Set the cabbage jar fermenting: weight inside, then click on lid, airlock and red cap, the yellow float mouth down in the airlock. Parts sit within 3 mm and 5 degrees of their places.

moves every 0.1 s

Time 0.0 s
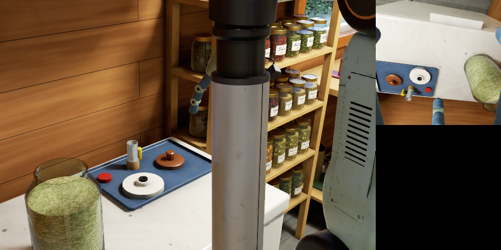C525 R523592450500600500408500461142t500418647i571541647m429541647e557517372

hold
R500496500
R500489501e500490500
R499483501501500500500e500482500
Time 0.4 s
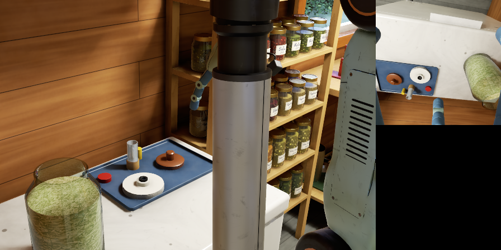C525 R523588449500600500408500461142t500418647i571541647m429541647e557516372

R499484502e500479500
R499495501499500500500e499487501
R501500498
hold
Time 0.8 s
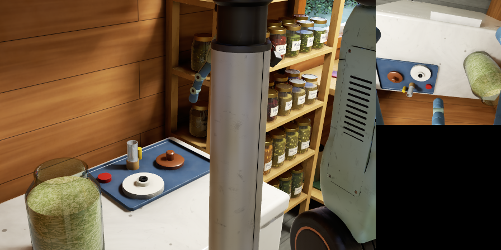C525 R522586450500600499408500461142t500418647i571541647m429541647e557509372

hold
hold
R499500502
B501499502
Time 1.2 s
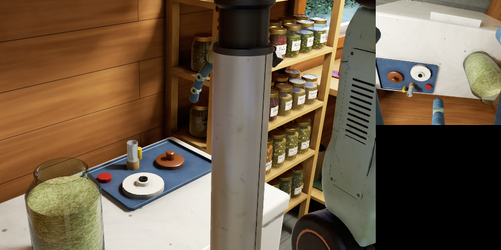C525 R522585450500600500408500461142t500418647i571541647m429541647e557510372

B504495507
B508488514
B513482521
B517477527
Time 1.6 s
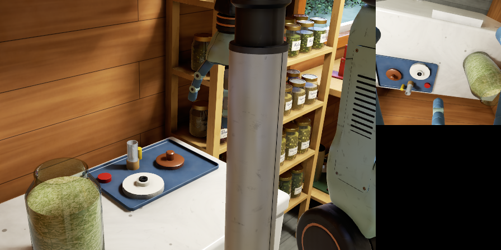C525 R522585454500600500410500457142t500418647i571541647m429541647e560510376

B521473533
B523469538
B525467541
B526466542
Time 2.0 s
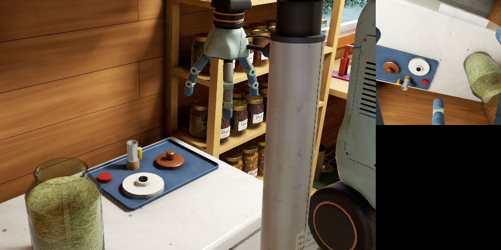C525 R521585464500600500416500446142t500418647i571541647m429541647e567510391

B527466542
B526466542
B525468540
B522471536
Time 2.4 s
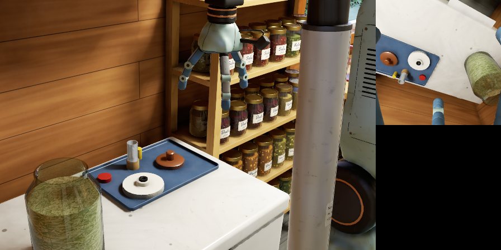C525 R519585474500600500422500437142t500418647i571541647m429541647e574510408

B519475532
B516479527
B512484520
B507489513
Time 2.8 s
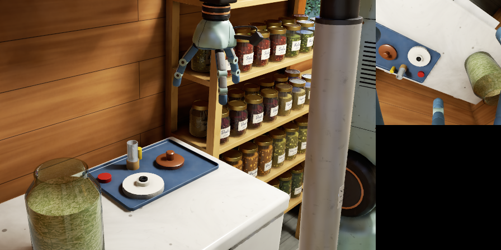C525 R516585481500600500427500431142t500418647i571541647m429541647e576510420

B503495506
hold
hold
hold
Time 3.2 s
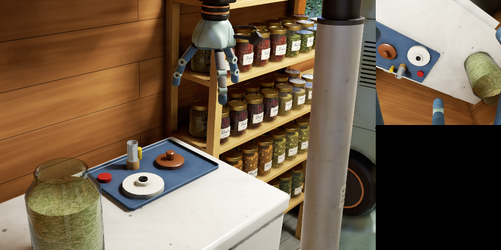C525 R516585481500600500428500431142t500418647i571541647m429541647e577510421

hold
R497505511t500504500i496498500m504498500
R492512521t500512500i490494500m510494500
R488522530i490494500m510494500
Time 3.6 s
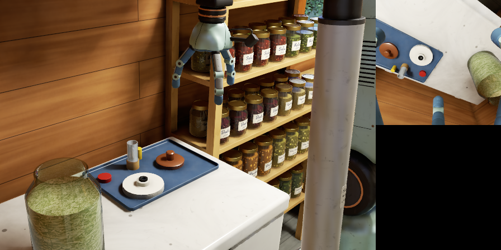C525 R514589487500600500428500431132t500426647i564537647m436537647e573510425

R487529535t500510499i491495499m509495499
R487534537t500507500i491495500m509495500
R487536537t500505500i490495500m510495500
R487537537t500505500i490494500m510494500
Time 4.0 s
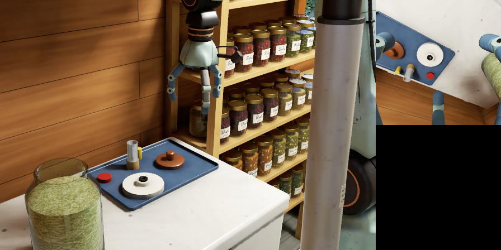C525 R509603503500600499428500431109t500435647i553531647m447531647e562513438

R487536537t500506500i490494500m510494500
R487536537t500508500i490494500m510494500
R486537537t500508500i490494500m510494500
R487537537t500508500i490494500m510494500
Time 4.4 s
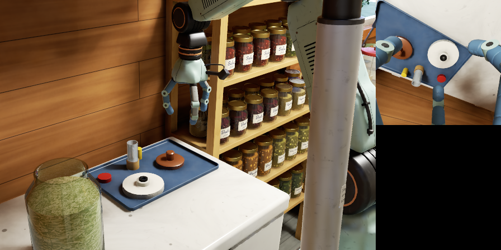C525 R504619519500600499428500431085t500444647i541524647m459524647e551521454

R487536537t500508500i490494500m510494500
R487536537t500509500i489494500m511494500
R487536536t500510500i489494500m511494500
R487537536t500512500i495497500m505497500
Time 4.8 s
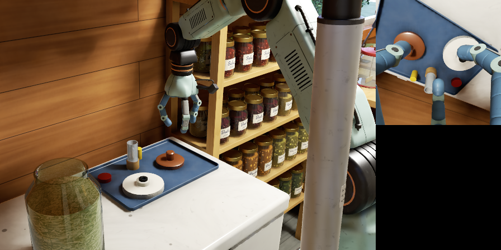C525 R499635535500600499428500431058t500455647i529517647m471517647e543533469

R486537537t500512500i496497500m504497500
R486537536t500512500m502499500
R487538535t500504499i492495498m508495498
R489537532t500516494i477487489m523487489
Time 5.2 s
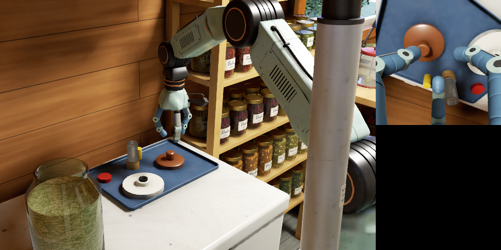C525 R494651551501600499428500431042t500467646i523513646m477513646e536550483

R490535528t500505499i494497498m506497498
R492529519t500501501i507504502m493504502
R495521511
R498510505i509505503m491505503
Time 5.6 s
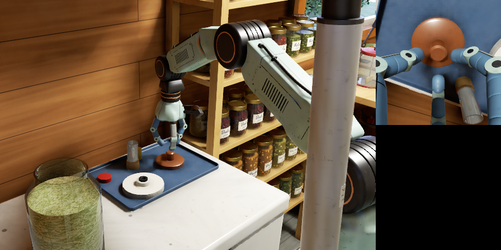C525 R491662558500600499428500431041t500471646i524514646m476514646e532564491

hold
hold
R500508499
R500517499
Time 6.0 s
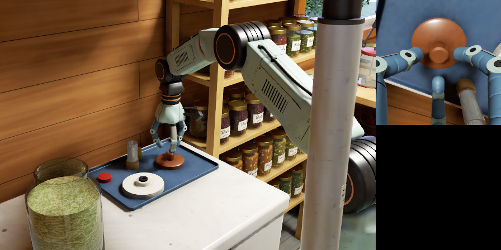C525 R491663558500600500428500431044t500470646i526515646m474515646e532565491

R500518499
R500514499
R500508499
hold
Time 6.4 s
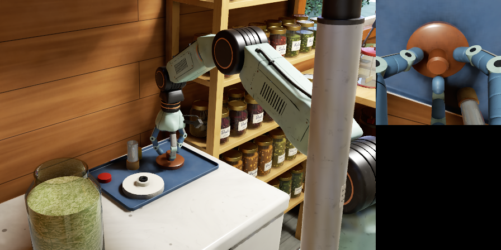C525 R491670558500600500428500431044t500470646i526515646m474515646e531568492

hold
hold
Rt500511500i490494500m510494500
hold
Rt500503499i495497498m505497498
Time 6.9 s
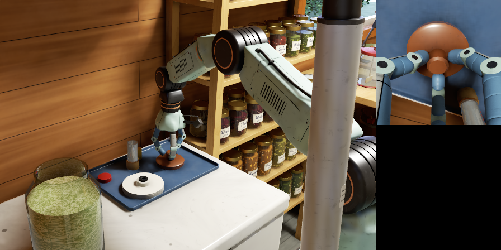C525 R491670558500600500428500431029t500478647i520511647m480511647e531568492

Rt500515493i480489489m520489489
Rt500526484i469482476m531482476
Rt500525486m530483478
R500494499t500525485i470483477m530483477
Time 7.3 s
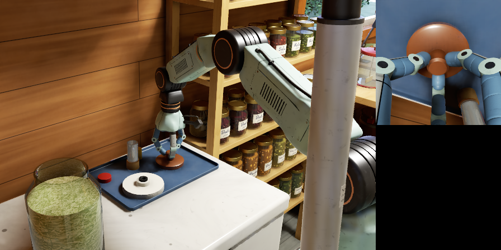C525 R491670558500600500428500431021t500481645i516509644m485509644e531568492

R499485497t500526485i469482476m531482476
R495475490i468482475m531481475
R490467478t500528483i466481472m533480472
R486465468t500531480i463479467m537478467
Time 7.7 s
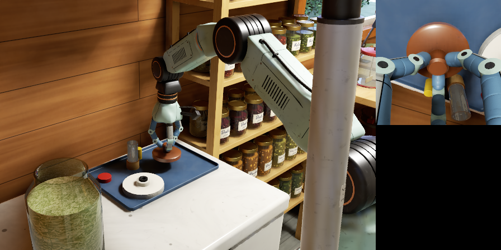C525 R488659551500600500428500431021t500481645i515509644m485509644e531560488

R484465463t500534476i461477462m539477462
R483466461
R483466460
R483467460
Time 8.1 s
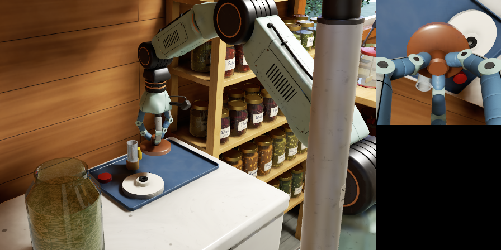C525 R480644535500600500428500431020t500481644i515509644m485509644e530546476

R482467459
R482468459
R483468459
R483468460
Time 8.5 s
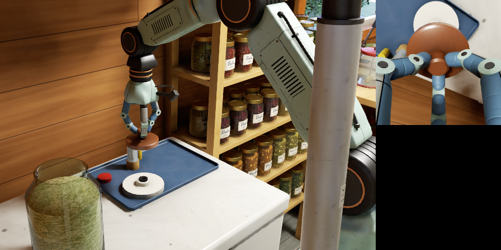C525 R472631517500600500428500431020t500482644i515509644m485509644e531536464

R482468459
R482469459
R482470458
R482472458
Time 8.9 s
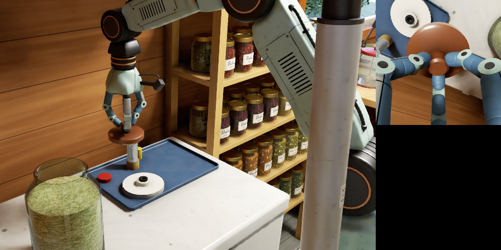C525 R464618500500600500428501431020t500482644i515509644m485509644e532530454

R481474456
R481477455
R480480453
R479482453
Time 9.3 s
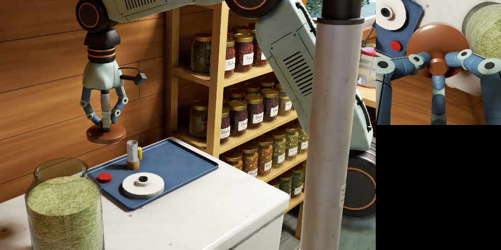C525 R454609480500600501428501431020t500482644i515509644m485509644e531527445

R479486453
R479490451
R479493451
R479496452
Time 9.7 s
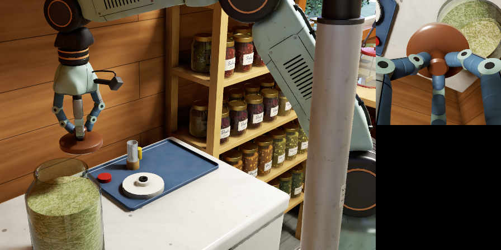C525 R445605459501600501428501431020t500482644i515509644m485509644e527527438

R481500455
R485505462
R489508474
R494508488
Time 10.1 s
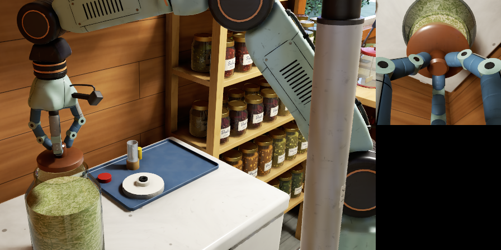C525 R438607445501600501428501431020t500482644i515509644m485509644e522529432

R499504496
hold
hold
hold
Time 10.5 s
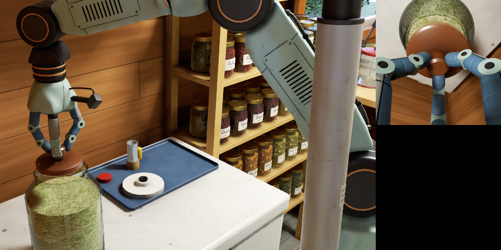C525 R438608445500600500428500431020t500482644i515509644m485509644e522530432

R500502502
R501505503
R501512502
R501518501
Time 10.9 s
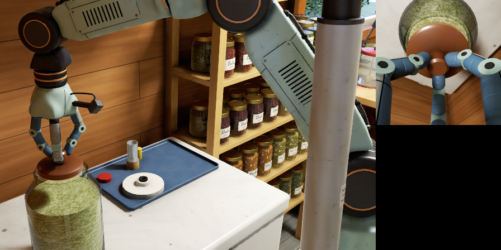C525 R438612446500600500428500430020t500482644i515509644m485509644e522530432

R501524500
R500526500
R500524500
R500520500
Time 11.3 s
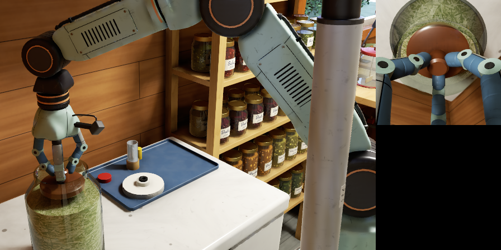C525 R438623446501600500428500431020t500482644i515509644m485509644e519532433

R500513500500500501500
R500508500
hold
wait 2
R501501500t500518491i477487485m523485485
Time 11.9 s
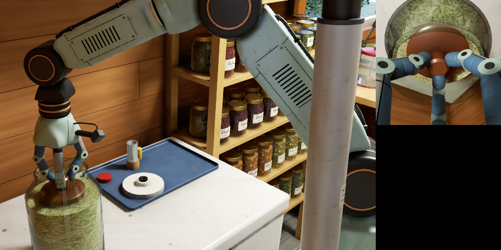C525 R438626446500600500428500431020t500482644i515509644m485509644e518533433

Rt500499500i499500500m501500500
R500499500t500501500
R500497500t500501500i499499500
R500493500
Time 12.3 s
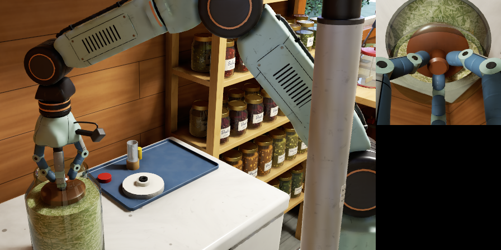C525 R438625446500600500428500431025t500479645i517510646m483511645e519533433

R500487500t500503499
R500481500i497498499m503498499
R500478500i499500499m500499500
R500483500t500498501i502501501m497501501
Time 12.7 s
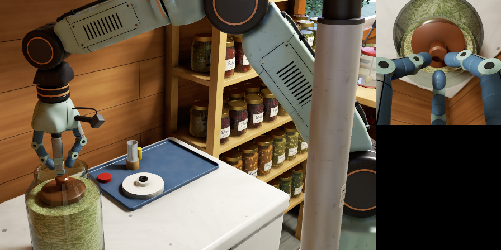C525 R438617446499600500428500431020t500482644i515509645m485509645e521531433

R500492500t500497502i504502502m496502502
Rt500496502
Rm497501501
hold
R502495505t500488500i511506500m489506500
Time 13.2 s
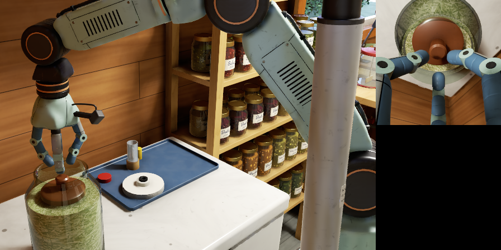C525 R438616446500600500428500430028t500478646i519511647m481511646e521531433

R505486512t500486500i513507500m488507500
R511483525
R517488539
R520497549
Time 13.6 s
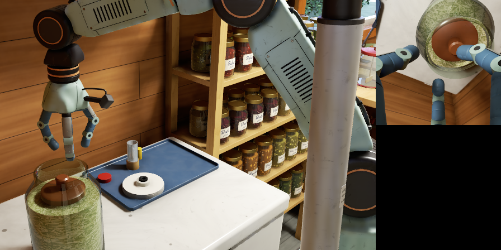C525 R443611456499600500428500431055t500464647i531517647m470518646e525528436

R521506551
R521515549
R519522547
R518528544
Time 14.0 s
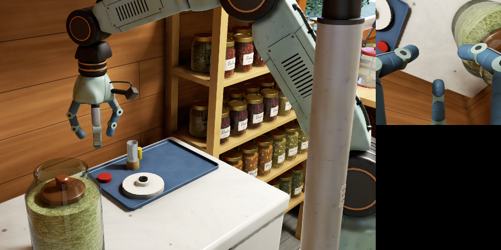C525 R453616477499600499428499430056t500464646i531518647m469518646e529528444

R518533543
R517535541
R516537538
R516538537
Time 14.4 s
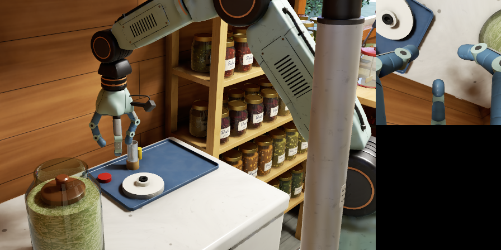C525 R460629492500600499428499430056t500464646i531518647m469518646e527532453

R516539538
R515539537
R515539536
R515539534
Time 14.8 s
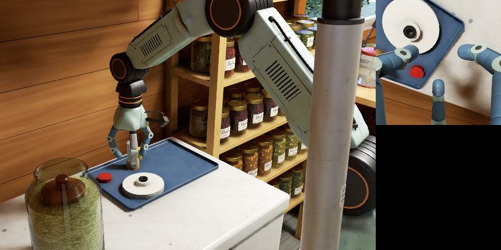C525 R468648510500600499428499430056t500464646i531518647m469518646e525540464

R513539532501500500500
R511535525
R507528516
R503517508
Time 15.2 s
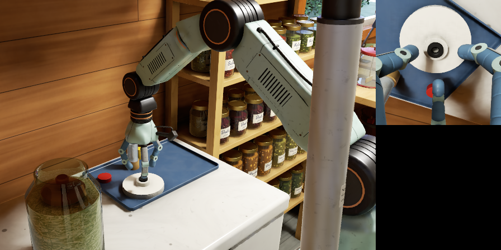C525 R473663521500600499428500430056t500464646i531518647m469518646e523549472

hold
hold
hold
hold
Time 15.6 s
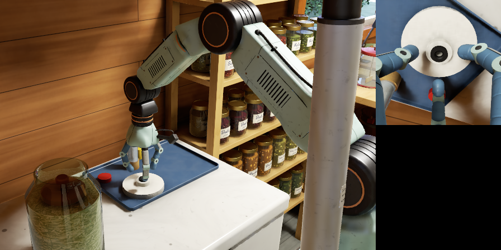C525 R473665522500600500428500430056t500464646i531518647m469518646e523550473

R500509499
R500518498
R500520499
R500516500
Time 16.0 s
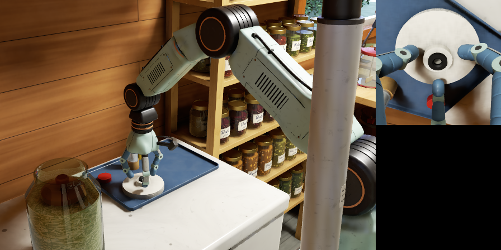C525 R473671521500600500428500430056t500464646i531518647m469518646e521553474

R500508500
hold
hold
Rt500512500i490495500m510494500
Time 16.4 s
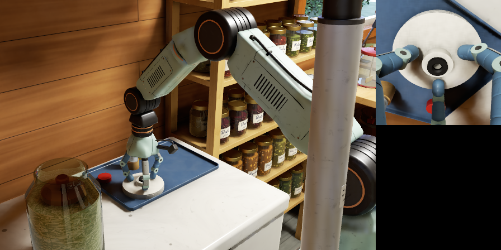C525 R473672521500600500428500430056t500464646i531517646m469518646e521554475

hold
Rt500511500i490495500m510494500
Rt500507497i491495496m509495496
Rt500521489i475486485m526485484
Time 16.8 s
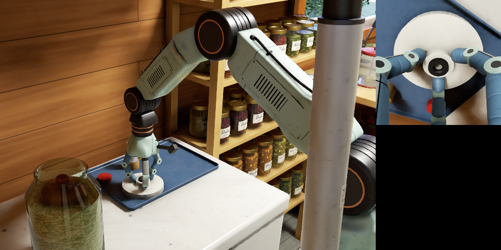C525 R473672521500600500428500430037t500474647i523513646m477514647e521554475

Rt500533479i462478469m539477467
R499495499t500535477i460477466m541476464
R499485498i460477466m540475464
R497472492m539475465
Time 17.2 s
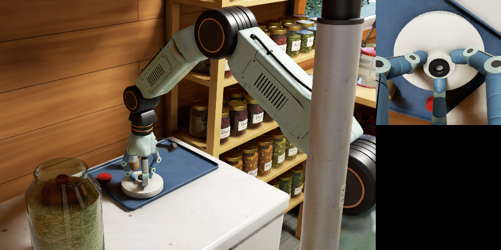C525 R473670521500600500428500430033t500477644i522512645m480514644e521553474

R493461484t500533479i459478466
R490455477i459478465m539474465
R489452473
R488453472
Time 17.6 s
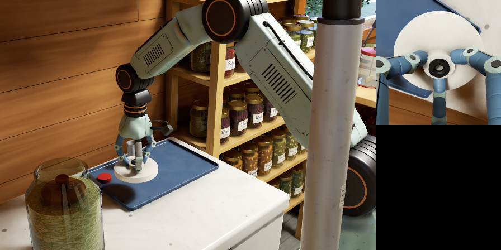C525 R469652512500600500428500430032t500477644i522512644m480514644e525542465

R487452471
R488454471
R488454470
R487455469
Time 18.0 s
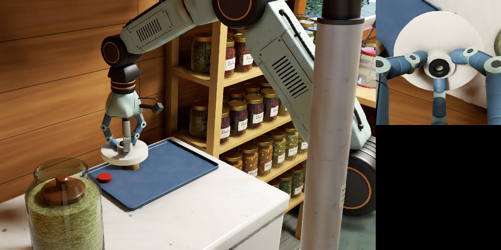C525 R463631499500600501428500430032t500477644i522512644m480514644e528533455

R485456467
R484459464
R484464461i458478465m538473465
R482470457
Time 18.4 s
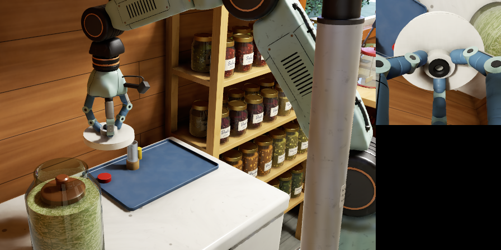C525 R456613484500600501428500430032t500477644i522512644m480514644e530527446

R480477454
R479485451
R478493449
R479501450
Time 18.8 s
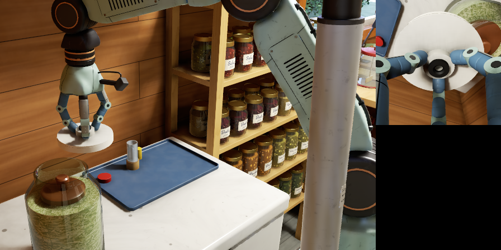C525 R446606463500600501428501431032t500477644i521513644m479513644e527527438

R479506452
R483510460
R489513474
R495511487
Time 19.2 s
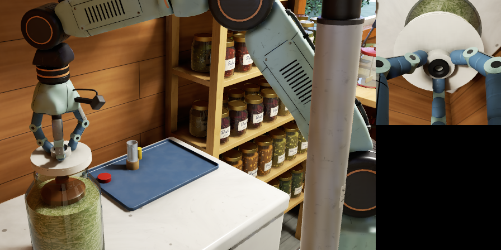C525 R439610447500600501428501430032t500477644i521513644m479513644e522530433

R498505496
R500501499
R500500500
hold
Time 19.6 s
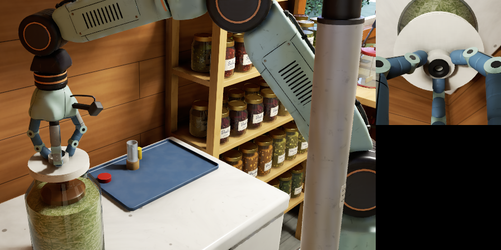C525 R438612446500600500428500430032t500477644i521513644m479513644e522530432

R500501501
R502503501
R502506501
R501508501
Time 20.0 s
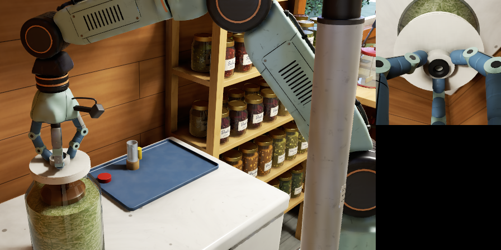C525 R439614446500600500428500430032t500477644i521513644m479513644e522530432

R500509501
R500509500
R500508500
R500507500
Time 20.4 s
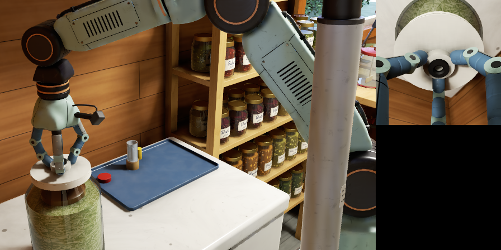C525 R439617446500600500428500430032t500477644i521513644m479513644e521531433

R500508500
R500510500
R500512500
R499514500t500533478i460476466m540476465
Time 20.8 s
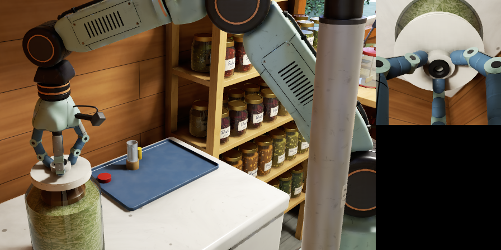C525 R439617446499600501428500430032t500477644i521513644m479513644e521531433

R499514500
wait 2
R500507501
R500501500
R500499500
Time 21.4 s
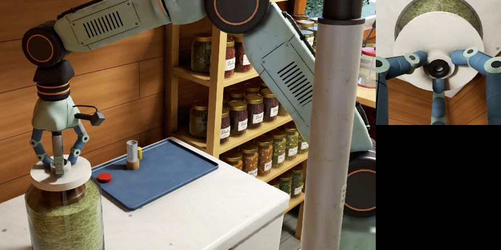C525 R439617446500600500428500431032t500477644i521512644m479513644e521531433

R500498500
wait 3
Rt500518492i477487487m524486487
R500499500t500501500i499500500m501500500
Rt500498500i501501500m498501500
